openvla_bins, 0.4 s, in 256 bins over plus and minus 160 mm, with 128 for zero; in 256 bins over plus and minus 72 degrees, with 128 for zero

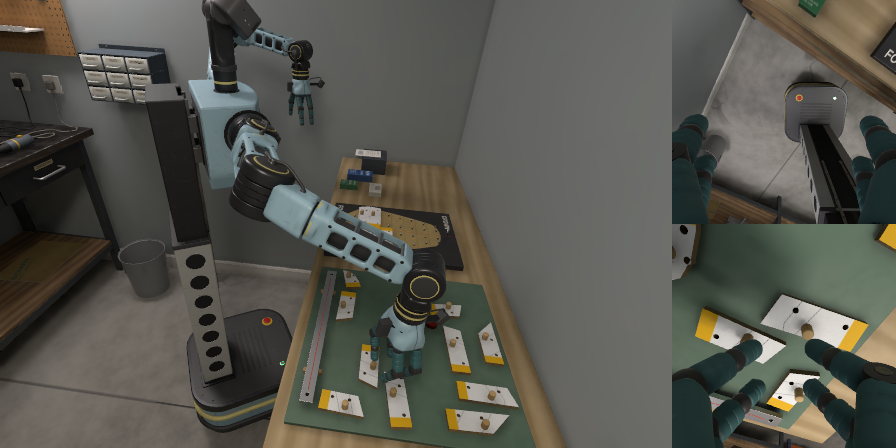R 102 269 692, -19 85 50, 33 53 -78, 31, tips 19 -24 131, 19 24 131, -19 24 131, -19 -24 132. L -131 -402 1339, -5 84 53, 40 51 -76, 112, tips 19 66 131, 19 -66 131, -19 -66 131, -19 66 131. Base. Camera 678, 5 -84 -54

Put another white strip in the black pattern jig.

127 144 125 128 132 130 72 128 128 128 128 128 128 128 128 128 128 128 128 128 128 128 128 128 128 255 128 128 128 128 128 128 128 128 128 128 128 128 128 128 128
